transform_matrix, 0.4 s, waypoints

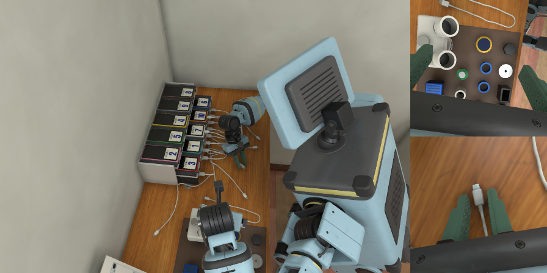R 424 -30 15, -43 25 -87, 49 87 0, 23. L 335 335 279, 11 -40 -91, -97 -25 0, 110. Base. Camera 181 655 1125, 33 -53 -78, -88 -48 -5
right matrix: -0.755 0.492 -0.434 0.424 0.423 0.871 0.250 -0.030 0.501 0.005 -0.866 0.015; gripper: 0.023
left matrix: 0.227 -0.968 0.106 0.335 -0.884 -0.251 -0.396 0.335 0.409 -0.004 -0.912 0.279; gripper: 0.110
base: 0.000 0.000 0.000

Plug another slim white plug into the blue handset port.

right matrix: -0.755 0.492 -0.434 0.424 0.424 0.871 0.249 -0.030 0.501 0.004 -0.866 0.012; gripper: 0.000
left matrix: 0.227 -0.968 0.105 0.335 -0.884 -0.250 -0.396 0.335 0.409 -0.003 -0.912 0.278
base: 0.000 0.000 0.001
